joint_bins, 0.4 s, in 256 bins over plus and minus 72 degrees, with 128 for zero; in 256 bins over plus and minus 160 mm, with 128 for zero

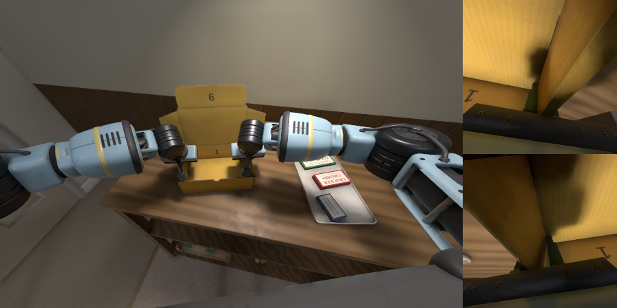R joints 110 26 -95 93 57 -77 73, 603 -115 26, 42 -6 -91, 3 100 -6, 26. L joints 112 27 -99 91 60 -68 70, 618 118 21, 44 -1 -90, 4 100 1, 9. Torso joints 396. Base. Head -7 46. Camera 197 -9 482, 69 -8 -72, -12 -99 0

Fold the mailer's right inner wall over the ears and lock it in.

126 134 131 131 129 134 127 18 128 128 128 128 128 128 128 10 128 128 128 128 128 128
